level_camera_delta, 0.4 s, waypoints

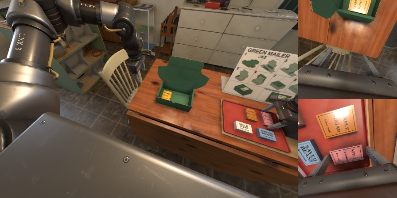R 691 533 242, 1 100 0, 36 0 93, 106. L -51 408 474, 13 99 9, -33 13 -93, 87. Base. Head 20 55. Camera 1318, 0 81 58, 100 0 0

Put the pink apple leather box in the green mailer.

R500502500500500500494 L500500500 B500500500
